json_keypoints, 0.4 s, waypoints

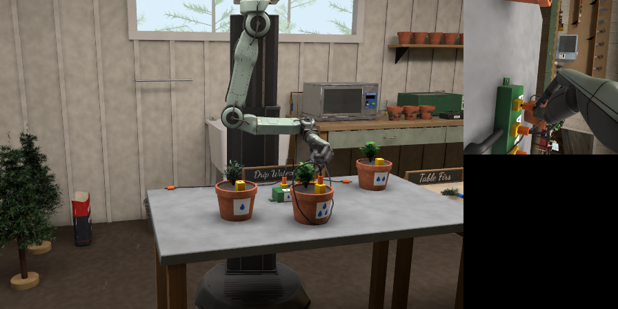R 293 233 115, 65 -46 -60, 62 78 8, 0, tips 19 44 149, 22 67 151, 7 52 89, -13 49 80. Base. Camera 1983 -127 543, -98 1 -21, 1 100 0
{"arm": {"points": [214.8, 287.9, 186.8, 287.1, 225.1, 113.7, 299.5, 240.7, 115.4], "thumb": [19.1, 44.0, 149.3], "index": [21.7, 66.5, 151.3], "middle": [7.5, 52.2, 89.2], "ring": [-13.3, 48.5, 79.7]}, "base": [0.0, 0.0, 0.000]}

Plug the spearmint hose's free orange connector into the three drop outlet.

{"arm": {"points": [215.0, 287.7, 186.4, 287.2, 224.8, 113.3, 299.6, 240.4, 115.0], "thumb": [21.0, 62.1, 143.4], "index": [25.5, 46.0, 144.2], "middle": [8.5, 52.2, 85.2], "ring": [-13.3, 48.5, 75.7]}, "base": [-0.1, 0.0, 0.000]}
